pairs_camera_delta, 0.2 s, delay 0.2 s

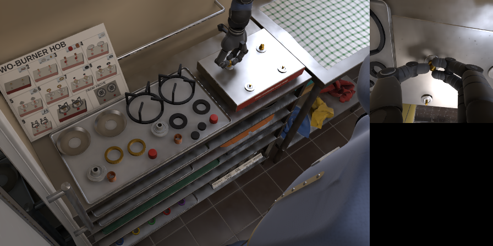R 181 -246 1512, -5 53 85, 78 -51 36, 3, tips 0 -15 158, 15 10 159, -15 11 160. Base. Camera 1229, 4 -53 -85

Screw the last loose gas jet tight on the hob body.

position x=+0 y=-2 z=+1 rotation rx=-1.9 ry=+23.5 rz=+37.8 grip=-3 thumb thumb_x=+0 thumb_y=+4 thumb_z=-2 index index_x=+0 index_y=-2 index_z=-1 middle middle_x=+0 middle_y=-4 middle_z=-2 | base forward=+0 left=+0 turn_left=+0.0
